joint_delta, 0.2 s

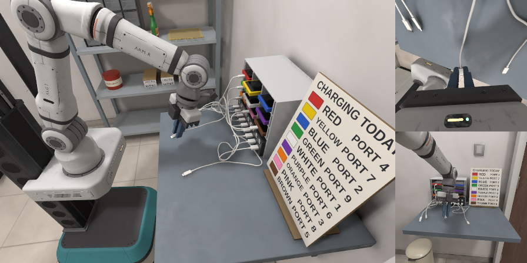R joints 6 15 103 -1 80 140, 472 -49 63, -32 3 -95, 52 -83 -20, 11. Torso joints 321. Camera 559 -555 508, -3 75 -66, 100 0 -5

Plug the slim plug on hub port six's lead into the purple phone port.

R461509452415518323489
